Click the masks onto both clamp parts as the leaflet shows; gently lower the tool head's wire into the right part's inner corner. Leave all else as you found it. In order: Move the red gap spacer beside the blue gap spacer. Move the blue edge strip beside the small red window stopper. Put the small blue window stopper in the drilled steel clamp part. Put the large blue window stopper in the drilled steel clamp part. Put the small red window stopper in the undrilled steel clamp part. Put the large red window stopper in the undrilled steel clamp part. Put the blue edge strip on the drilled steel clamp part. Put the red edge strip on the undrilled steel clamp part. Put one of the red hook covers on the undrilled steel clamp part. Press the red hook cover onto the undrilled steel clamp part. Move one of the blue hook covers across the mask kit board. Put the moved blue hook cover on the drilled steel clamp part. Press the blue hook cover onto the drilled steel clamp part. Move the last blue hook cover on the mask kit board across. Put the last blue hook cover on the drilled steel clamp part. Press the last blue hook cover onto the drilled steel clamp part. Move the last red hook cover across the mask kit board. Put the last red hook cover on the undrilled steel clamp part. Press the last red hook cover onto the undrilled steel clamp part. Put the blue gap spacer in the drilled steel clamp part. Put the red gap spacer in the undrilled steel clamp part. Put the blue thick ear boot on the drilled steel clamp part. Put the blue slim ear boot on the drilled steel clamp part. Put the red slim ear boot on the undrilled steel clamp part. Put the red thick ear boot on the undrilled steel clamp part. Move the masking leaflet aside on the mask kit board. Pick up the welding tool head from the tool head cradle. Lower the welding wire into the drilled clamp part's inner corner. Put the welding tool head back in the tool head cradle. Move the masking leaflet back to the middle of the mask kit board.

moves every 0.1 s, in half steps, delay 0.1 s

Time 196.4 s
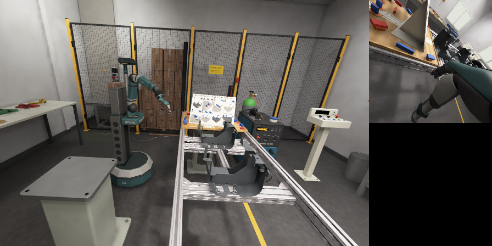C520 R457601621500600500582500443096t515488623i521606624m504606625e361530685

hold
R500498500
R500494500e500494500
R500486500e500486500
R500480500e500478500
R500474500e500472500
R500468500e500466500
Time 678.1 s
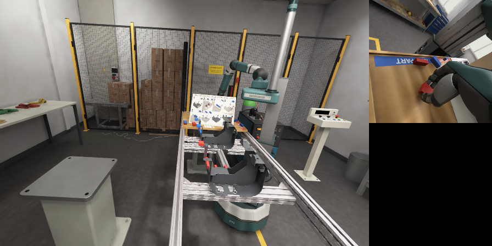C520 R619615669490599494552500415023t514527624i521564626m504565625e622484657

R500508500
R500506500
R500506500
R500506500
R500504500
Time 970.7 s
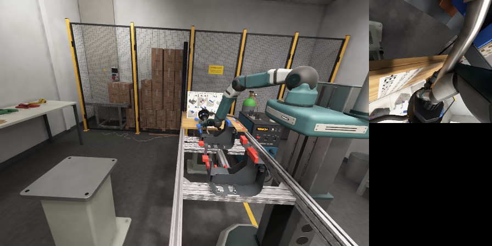C520 R551610590509497600414550509018t527526626i521555626m504564628e588515500

hold
R499494496504498499500
hold
R489492493
hold
hold
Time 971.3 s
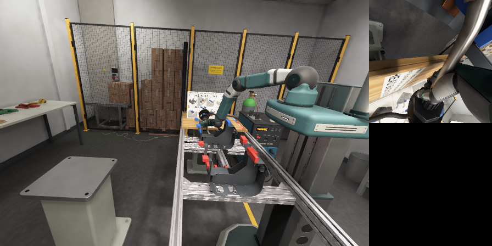C520 R553611591510497599414550510018t527526626i521555626m504564629e589515500

hold
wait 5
R486492490
R484492490
R482492489
hold
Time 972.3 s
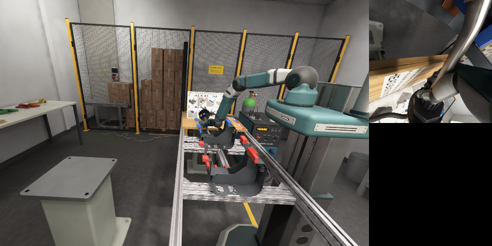C520 R553610591510497599414550510018t527526626i521555626m504564629e589515500

R484494490
hold
R484494488506496499500
hold
R484494488504496499500
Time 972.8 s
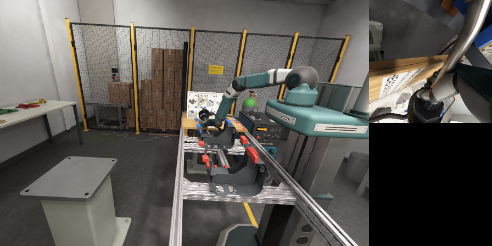C520 R552611590509496599414550510018t527526626i521555626m504564629e588515500

hold
R486494488
hold
hold
R487490493
R488486497
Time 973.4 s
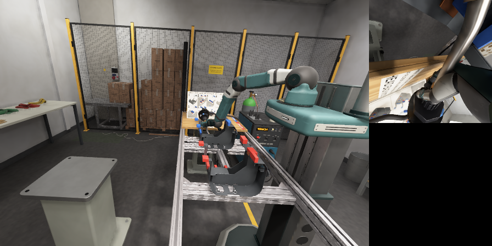C520 R552611590509496600414550510018t527526626i521555626m504564629e588515500

R487480503
R486474507502498500500
R482466506501498502500
R481460504501498502500
R482456500501498506500
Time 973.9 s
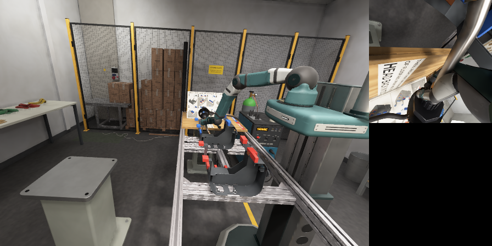C520 R551606593510499599413549510018t527526626i521555626m504564629e588512500

R480454499500500510500
R477450501500500510500
R477444501500498508500
R478436497501498506500
R479432493503498505500
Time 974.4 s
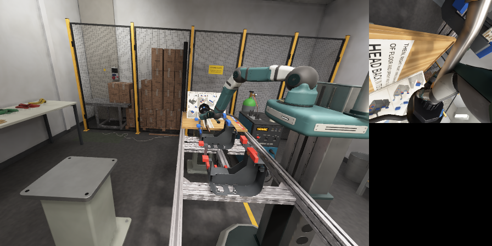C520 R550595595513505599410542510018t528526626i521555626m504564628e588502501

R478424490503496503500
R480418489504496501500
R482414488504496499500
R485412484
R488412481505496497500
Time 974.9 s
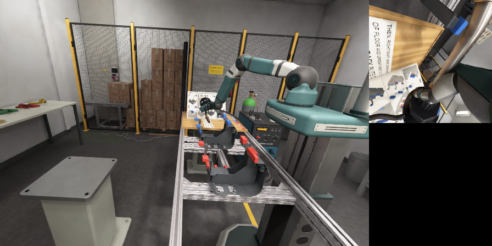C520 R550575594514509599409540509024t535521626i522559627m504563628e589480498

R495414478
R504418474507496498500
R511420472507498498500
R521430466505498495500
R532440462503500495500
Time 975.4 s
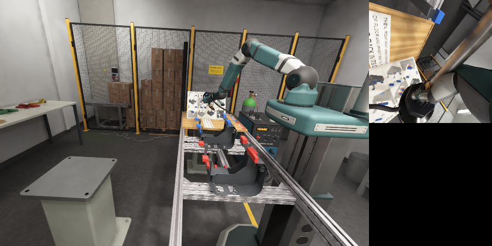C520 R555558590516512598409540510032t537517626i522564628m504563628e592465493

R544450463503502497500
R552460463502504499500
R559470467502506499500
R564478472502508499500t480518498m501491497
R571482478500510498500
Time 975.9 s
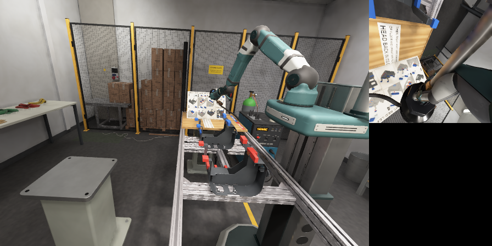C520 R569550582522516596410542513034t532517626i523565628m503565629e599450487

R575488481500510500500t483519498
R576490483500512500500t482522497i498485496m500490497
R578490486500512500500t481527495i498481494
R577492488502512500500t480532493i498479493m500489496
R579492488502512500500t480533493m501488496
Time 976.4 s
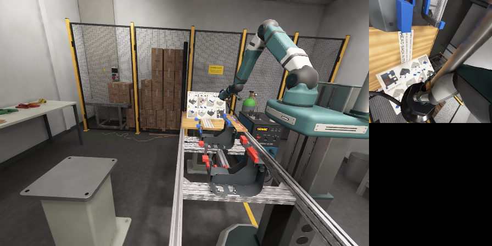C520 R590549577533522592412542522034t530516626i523565628m503567629e609443484

R580494491502514500500t481534492i497478493
R580494493504514501500t483536491i496477492m501485495
R580496495506514499500i496476492
R581496499506514499500
R582496499506514499500
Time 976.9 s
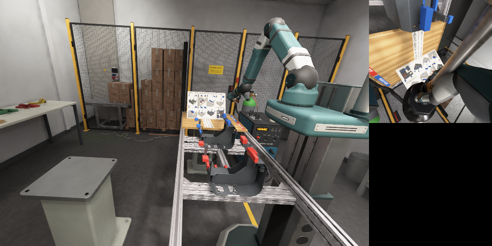C520 R610550576545526585415541533035t526517627i523566628m504568629e617442484

R583498497506514499500t484536491
R583496497508514500500
R585496498508514500500
R585496498509514498500
R587496498509514498500t483534491
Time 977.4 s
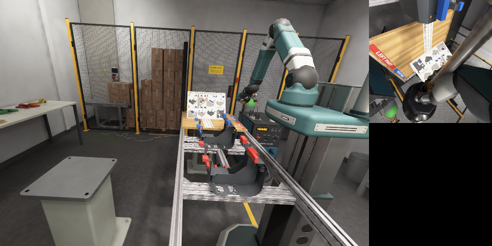C520 R630551576556528578419539544035t526518627i523567628m504569629e625442486

R588496501509514498500i497476492
R588496503509516498500t491533492i497477492m501481493
R589498505509514498500t491532492
R589500505509514498500i497477493
R589502505509514496500t489536491i497474492m501480493
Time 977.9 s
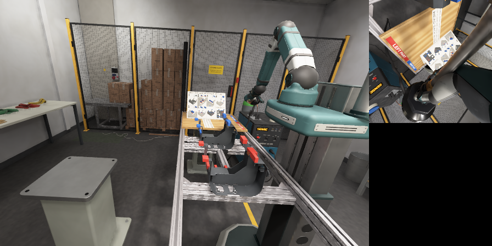C520 R650553577566529569425538555034t530519626i523567628m504568629e633444487

R591500506509514496500t488540488i497471490m501479492
R591500506509514496500t488541487i496470489m501478492
R590502503507514496500t487540488m501479492
R588500503507512496500i497471490
R586500502507512496500
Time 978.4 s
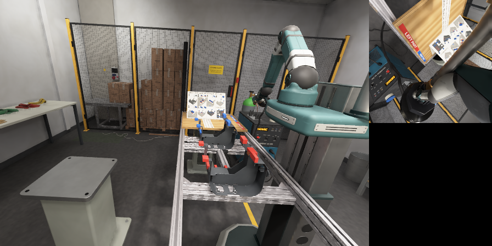C520 R670556580574530560433536565032t536520625i515567628m503566628e641448490

R580500503507512496500t483538490m501482493
R572500501507510496500
R560496498508506494500t481537490i496471490
R546494497508504494500t481535492i495472491m501484494
R532492495t481532493i494474492m502485494
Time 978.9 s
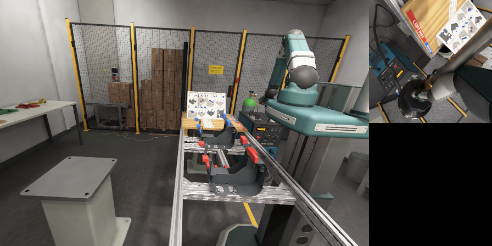C520 R684558582579531553439534571033t537519625i526569629m503564628e647452491

Rt480531494i494475493m502486495
R514492491507498489500t480530494i495476493
Rt480529495m501486495
R513490491505500489500t480528495
Ri497476494m501486495
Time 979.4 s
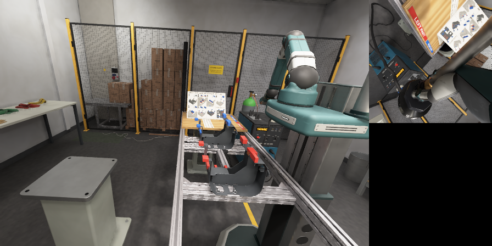C520 R685558582579530553439535571033t537519625i524570629m503565628e648452491

R514492493507502489500t479527495i497477494
R514492493507502489500m501487495
R512492493t479526496i496477494
hold
hold
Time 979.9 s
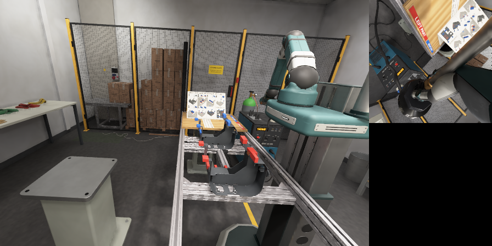C520 R685558582579529554439535571034t537519625i525570629m502565628e648453491

Rt479525496i496477494
Ri496478494
hold
hold
hold
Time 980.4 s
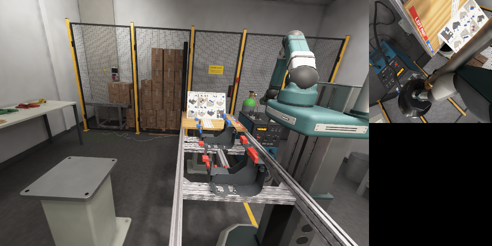C520 R685558582579529554439535571034t537519625i524571629m502565628e648453491

Rt480527495i497476494
Rt480528495m502486495
Ri496475494
Rt480530494i495474493
Rt480529494
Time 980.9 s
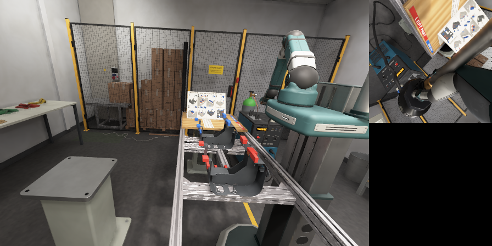C520 R685558582579529554439535571034t537519625i525571629m503565629e648453491

Rt480528495i496475493
Rt480527496
Rt480528495
hold
hold
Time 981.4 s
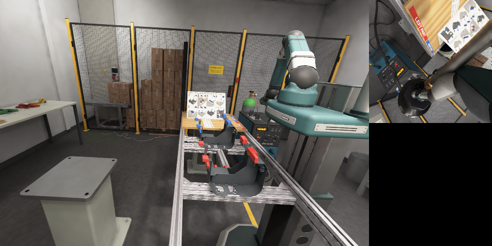C520 R685558582579529554439535571034t537519625i524571629m503565629e648453491

R513492491507502487500
R513494491510500484500t479527495i497476494m501486495
R515496489513500480500
R515498489516500477500
R515502489519498474500t479526496e513524515
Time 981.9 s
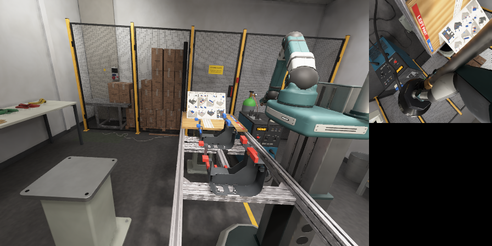C520 R686558581580521557440536571034t537519625i526571629m503565629e648455492

R513502489520498470500i495476494m501487495
R514502491522498468500t479525496i495476494
R514506491524498467500i495476494
R514504493526500467500t480524496m502488495
R514502495526500467500
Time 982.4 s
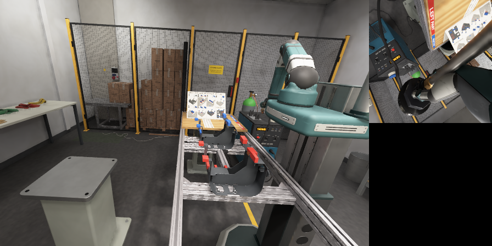C520 R687561580579496561445537575034t537519625i526573629m502565628e651465498

R513502497526500469500
R513502499526502469500t480526495i495474494m501486495
R514500501526502469500t481530493i495471492m501485494
R514500503526502469500t481531493
R512500503526504469500
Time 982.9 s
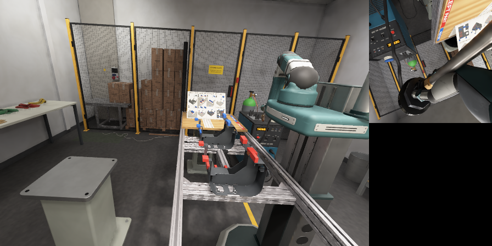C520 R690563581576469558453535581034t537520625i526573629m503565628e653480503

R511500505526504469500t482533493i495469492m502484494
R511498507526504469500t482534492i494469491
R510498509526504469500
R510496509524506467500
R510496511524506469500
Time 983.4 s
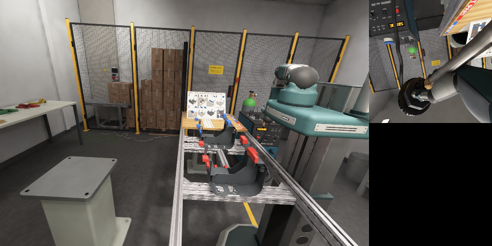C520 R692564583569447549462530587034t537520625i524573629m503565628e655494505

R508494510524506471500
R506494510521506472500
R503492511518506476500
R502490509517504479500
R501488506514504483500
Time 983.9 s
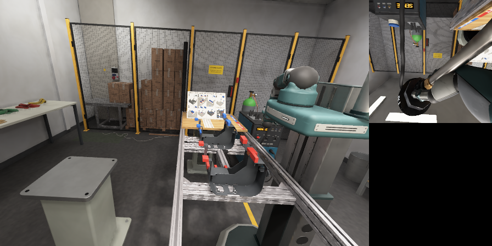C520 R695565585560428536472523593034t537519625i524572629m502565628e656510505

R499488506512502484500
hold
hold
hold
hold
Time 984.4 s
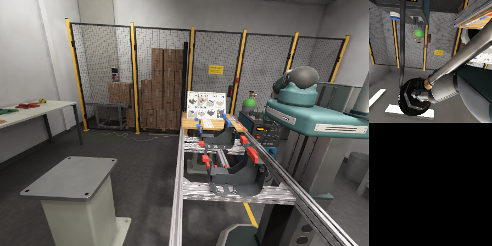C520 R696565586557424531475520595034t537519625i523572629m502565628e656516504

R494488501503500495500
hold
hold
R494488501504500493500
hold
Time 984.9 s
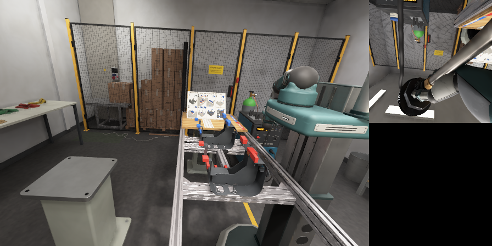C520 R696565586558425532474520594034t537519625i523572629m502565628e656516504

hold
hold
hold
hold
hold
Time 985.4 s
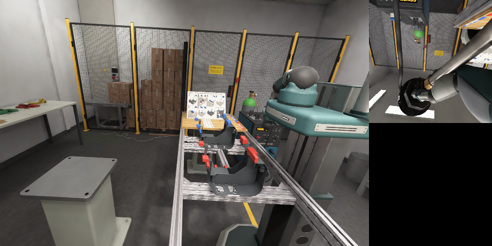C520 R696565586558425532475521594034t537519625i523572629m502565628e657516504

hold
hold
hold
hold
hold
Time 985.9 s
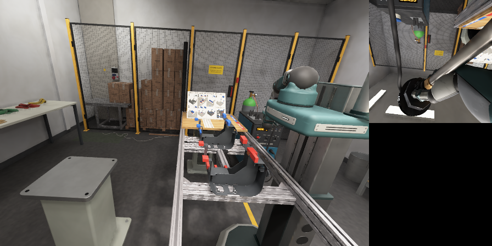C520 R696565586558425532475521594034t537519625i523572629m502565628e657516504

hold
R489488502
hold
hold
hold
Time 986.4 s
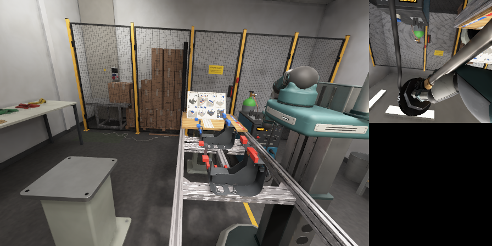C520 R696565586558425532475521594034t537519625i523572629m502565628e657516504

hold
Rt481534492m502485494
hold
hold
hold
B498500501
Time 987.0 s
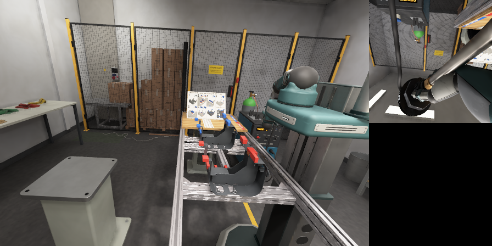C520 R696565586558425532475521594034t537519625i523572629m502565628e657516504

B493500505
B487500511
B481500517
B475499522
R491488504504498493500 B468499527
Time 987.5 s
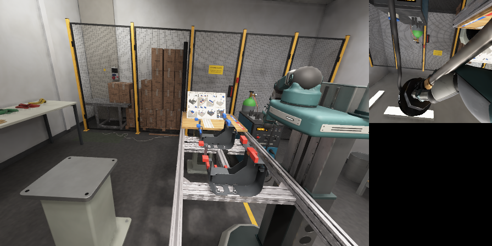C520 R697565588556425534471521594034t537519625i523572629m502564628e661516505

R489488503 B463499531
B458499535
B453498540
B447498544
B443498548
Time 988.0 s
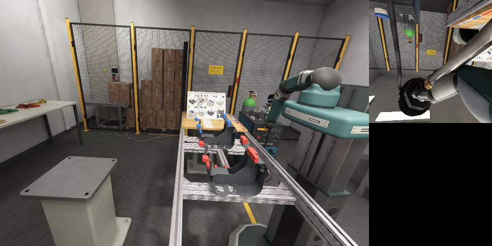C520 R696565595551425541459520589034t537519625i523572629m502565628e673516508

B439497551
Rt480535492 B436497554
R487488499 B433496556
B431496558
R488488499506498492500 B429496559
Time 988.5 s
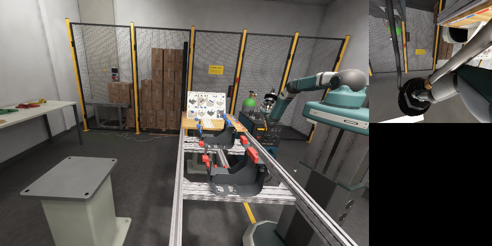C520 R695564606542425551441520578034t536519625i523572629m502565628e690516516

B427496560
R490490500 B427496561
B426495562
B426495562
B426495561
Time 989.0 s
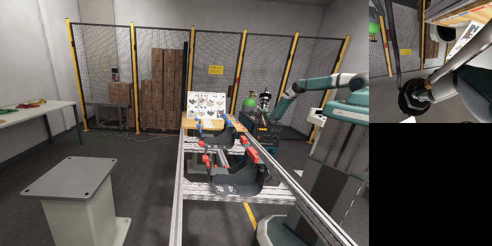C520 R691564618529425559425520563034t536519625i523572629m502565628e706516530

B428496558
B430496557
B432496556
B435496555
B438497551
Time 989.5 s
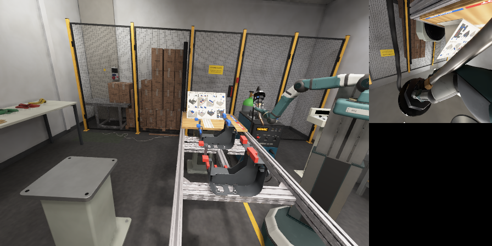C520 R685564629515425564413520545034t536519625i523572629m502565628e719516546

B442497547
B446497545
R491488493507498497500 B451497541
B456498536
R494490494 B461498531
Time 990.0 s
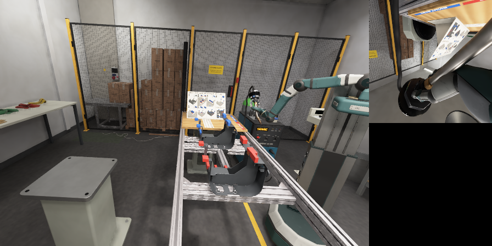C520 R678565635505425566407521530034t536519625i523572629m502565628e725515557

R496490493 B466498527
B472499521
B478499514
R498486494510500499500 B484499511
Rt480534492i497470492m502486495 B491499507
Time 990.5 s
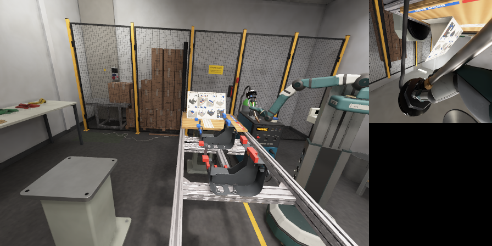C520 R674565639498425566404521521034t536519625i523572629m502565628e729515566

B496499502
B495499500
B487499499
Rt481533492i496471492 B478499495
B469500489
